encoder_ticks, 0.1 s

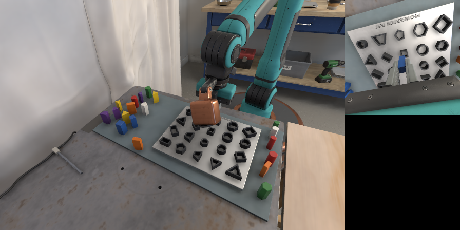R joints 6 -4 116 0 68 -12, 589 -52 844, 0 -1 -100, -11 99 -1, 15. Camera 1021 135 1244, -57 -49 -65, -61 79 -6
2111,2003,3372,2044,2817,1912,15

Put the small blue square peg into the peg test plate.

2105,2010,3387,2048,2794,1915,0
